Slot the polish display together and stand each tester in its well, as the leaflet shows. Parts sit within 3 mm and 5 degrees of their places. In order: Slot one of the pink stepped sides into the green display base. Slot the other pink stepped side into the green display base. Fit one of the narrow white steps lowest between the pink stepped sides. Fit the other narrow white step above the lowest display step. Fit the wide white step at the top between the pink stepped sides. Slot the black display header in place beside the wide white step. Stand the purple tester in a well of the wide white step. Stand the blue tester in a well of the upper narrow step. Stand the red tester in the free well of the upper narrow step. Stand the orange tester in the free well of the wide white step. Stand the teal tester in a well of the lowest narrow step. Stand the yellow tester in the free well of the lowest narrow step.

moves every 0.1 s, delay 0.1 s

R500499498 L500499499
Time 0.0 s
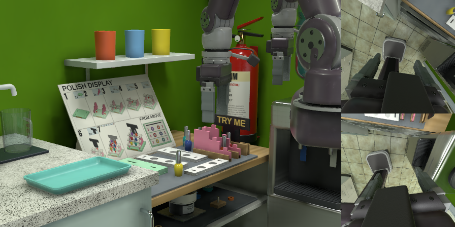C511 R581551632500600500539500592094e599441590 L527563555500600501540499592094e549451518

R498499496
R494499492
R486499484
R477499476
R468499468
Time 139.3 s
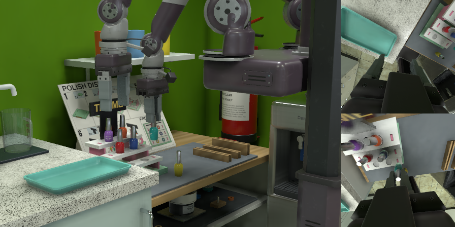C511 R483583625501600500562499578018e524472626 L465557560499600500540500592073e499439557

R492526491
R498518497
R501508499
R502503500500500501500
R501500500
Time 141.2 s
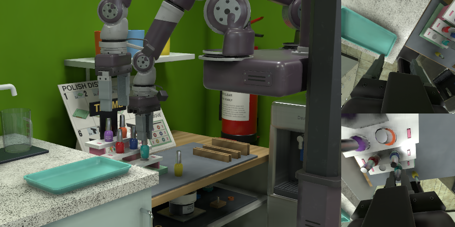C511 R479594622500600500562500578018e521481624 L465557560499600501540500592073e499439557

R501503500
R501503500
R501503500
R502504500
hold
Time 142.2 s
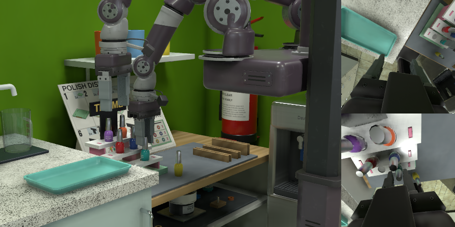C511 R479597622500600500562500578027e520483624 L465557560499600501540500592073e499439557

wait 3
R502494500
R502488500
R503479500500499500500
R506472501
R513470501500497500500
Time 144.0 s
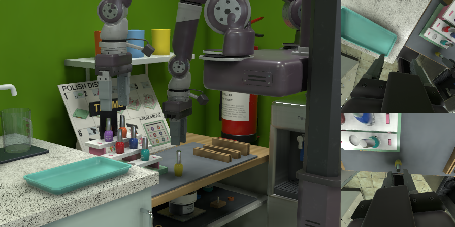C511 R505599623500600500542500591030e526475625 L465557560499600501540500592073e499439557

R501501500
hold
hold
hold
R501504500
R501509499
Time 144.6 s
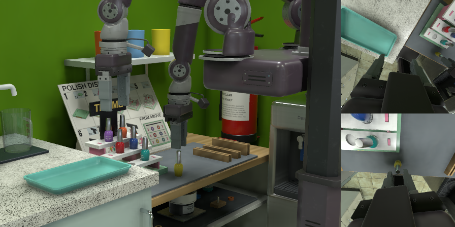C511 R505600623500600500543500591030e526476625 L465557560499600501540500592073e499439557

R501510499
R501509500
R501508500500500500500
R501508500
R501508500
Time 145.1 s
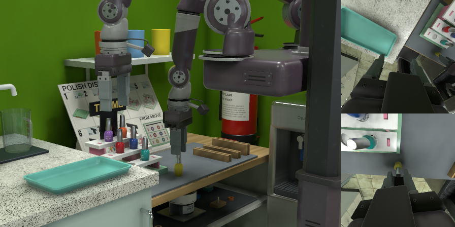C511 R505605623500600500543500591030e524481625 L465557560499600501540500592073e499439557

R501507500
hold
hold
R501499501
hold
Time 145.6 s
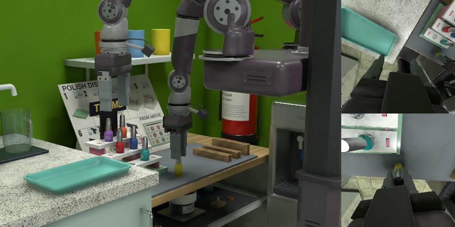C511 R505607623500600500543500591030e524483625 L465557560499600501540500592073e499439557

R501500500500500500479
hold
hold
hold
hold
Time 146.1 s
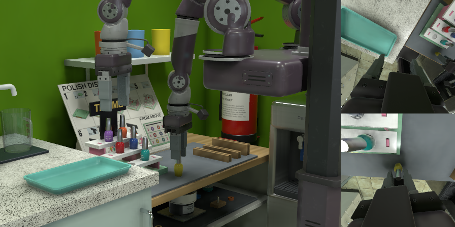C511 R505608623500600500543500591030e524483625 L465557560499600501540500592073e499439557

hold
hold
hold
R501494500
R501487499
R499479494
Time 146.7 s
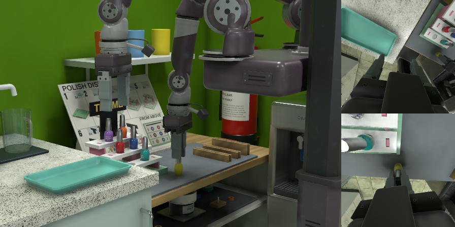C511 R505606623500600500543500591019e524481624 L465557560499600501540500592073e499439557

R495472488
R487470477
R477471468500499500500
R465475466
R456480472500499500500
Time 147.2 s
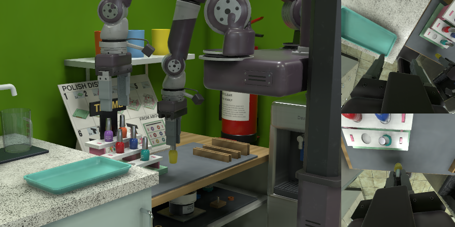C511 R498592612500600500542500591019e527472616 L465557560499600500540500592073e499439557

R451487486499499500500
R449493499499498501500
R456502508
R467508511
R482512509
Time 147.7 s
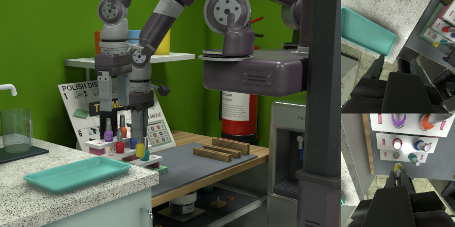C511 R474589608501600500540500592019e520482617 L465557560499600500540500592073e499439557

R493511504
R500507501
hold
hold
R501499501
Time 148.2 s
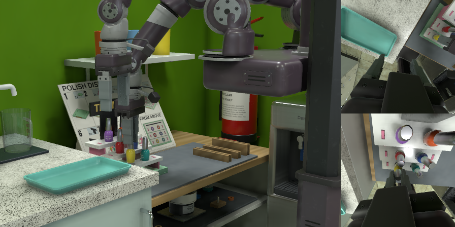C511 R470593610500600500540501592019e519486617 L465557560499600501540500592073e499439557

hold
hold
hold
R502500500
R502501500
R501503500
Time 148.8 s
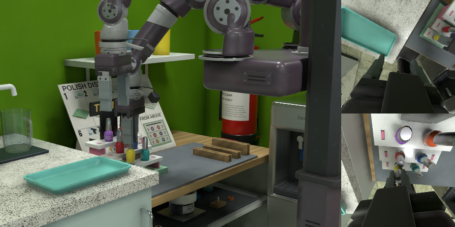C511 R470593610500600500540500592019e519487617 L465557560499600501540500592073e499439557

R501504500
R501504500
R502504500
R502503500
R502503500
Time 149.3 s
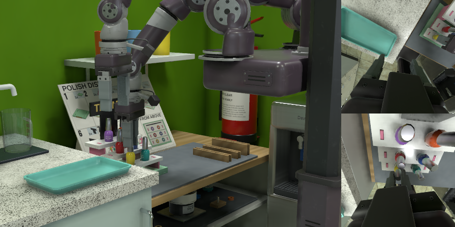C511 R470596610500600500540500592019e519489617 L465557560499600501540500592073e499439557

R501502501
hold
hold
hold
R501501500501500500510
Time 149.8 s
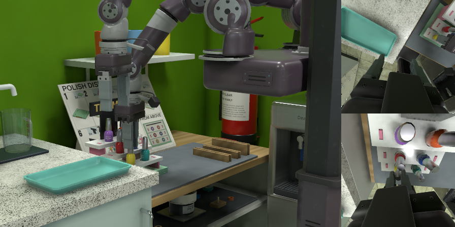C511 R470596610500600499540501592019e519489617 L465557560499600501540500592073e499439557

R501501500501500500509
hold
hold
hold
hold
hold
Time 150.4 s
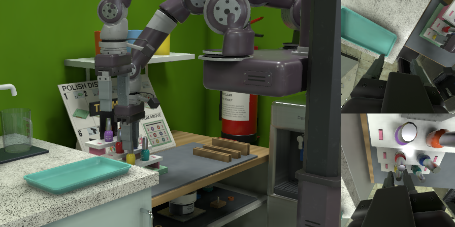C511 R470597610500600500540500592028e519490617 L465557560499600501540500592073e499439557

hold
R501494500
R502487501
R503476502500499500500
R506467503500498500500
R512458507500496500500
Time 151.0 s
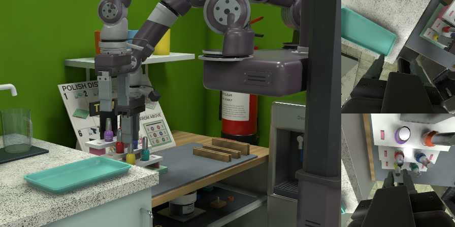C511 R471588610500600500539500592028e520482618 L465557560499600501540500592073e499439557

R520453512500493500508
R530456518500490499500
R539463523500487499516
R545470527500484499500
R547473528500483499515
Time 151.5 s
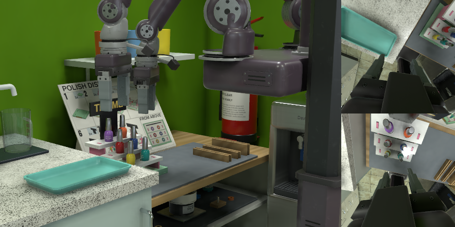C511 R486568620499600500520501598051e532458624 L465557560500600501540500592073e499439557

R548476529500483499500
R549477529501483499504
R549478529501483499500
R549479529500483499500
R549483529500483498500
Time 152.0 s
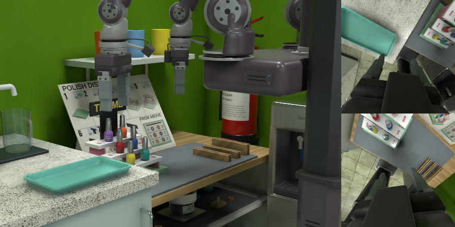C511 R510557636498600499490501599070e549441632 L465557560500600501540500592073e499439557

R548486529501483498500
R542494525501485499500
R534502520501488499500
R522508512501492499500
R511509506
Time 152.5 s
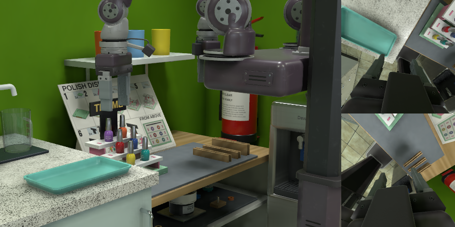C511 R528555647499600499467500594070e560436638 L465557560499600501540500592073e499439557

R504506502
hold
hold
hold
hold
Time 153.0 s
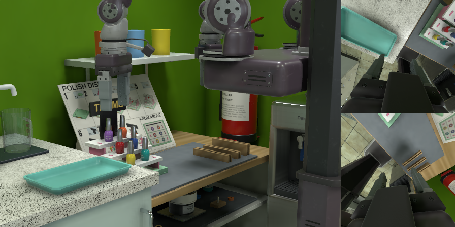C511 R529557648500600500466500594070e559437638 L465557560499600501540500592073e499439557

hold
hold
hold
hold
hold
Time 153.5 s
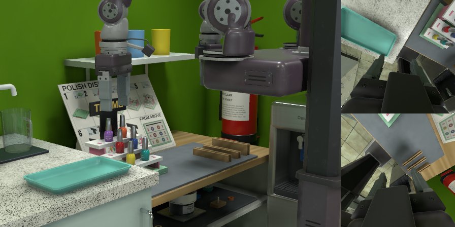C511 R529557648500600500466500594070e559437638 L465557560499600501540500592073e499439557

hold
hold
hold
hold
hold
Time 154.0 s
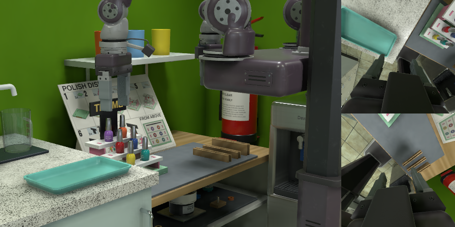C511 R529557648500600500466500594070e559437638 L465557560499600501540500592073e499439557

done
